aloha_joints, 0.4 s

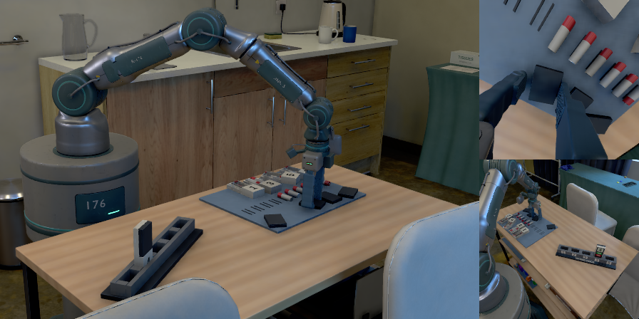R joints -48 56 73 6 49 11, 477 517 25, -4 7 -100, -53 84 8, 55. Torso joints 124. Base. Camera 1773 -577 697, -80 51 -32, 53 84 2
[-0.829, 0.982, 1.277, 0.107, 0.858, 0.198, 0.61, 0.124, 0.000, 0.000, 0.000]

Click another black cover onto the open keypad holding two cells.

[-0.830, 0.991, 1.273, 0.108, 0.855, 0.198, 0.45, 0.124, 0.000, 0.000, 0.000]
